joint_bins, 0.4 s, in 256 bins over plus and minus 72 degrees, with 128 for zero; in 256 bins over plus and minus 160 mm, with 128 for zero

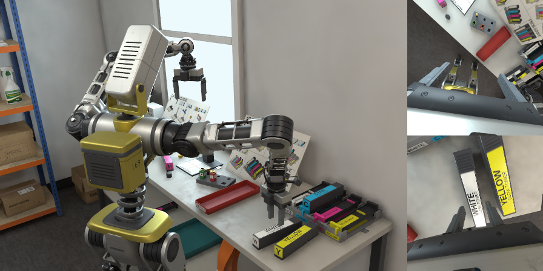R joints 26 107 -71 121 -99 45 -125, 219 -459 89, 0 0 -100, -57 -82 0, 46. L joints 130 1 -98 69 -50 98 -112, 399 -51 471, 0 0 -100, 0 -100 0, 110. Torso joints 463. Base. Camera -984 -777 901, 84 41 -36, 42 -91 -6

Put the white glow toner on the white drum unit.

125 121 126 123 122 125 132 106 128 128 128 128 128 128 128 255 128 128 128 128
